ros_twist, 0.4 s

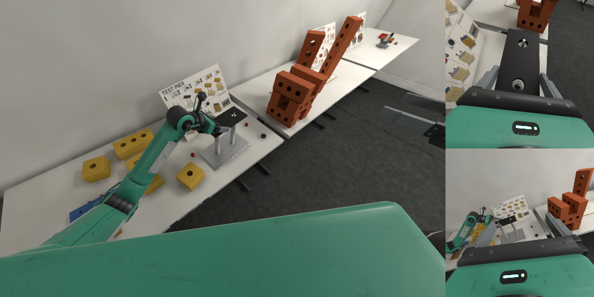R 343 -428 480, 90 42 -15, 41 -91 -8, 110. L 603 -58 225, 45 -66 -60, -82 -57 0, 90. Base. Camera 126 -11 684, 59 -8 -80, -13 -99 0

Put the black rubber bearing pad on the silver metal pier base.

right_twist: {linear: {x: 0.000, y: 0.000, z: 0.000}, angular: {x: 0.00, y: 0.00, z: 0.00}}
right_gripper: {position: 0.110}
left_twist: {linear: {x: 0.001, y: -0.002, z: -0.092}, angular: {x: 0.00, y: 0.00, z: 0.00}}
left_gripper: {position: 0.084}
cmd_vel: {linear: {x: 0.000, y: 0.000}, angular: {z: 0.000}}
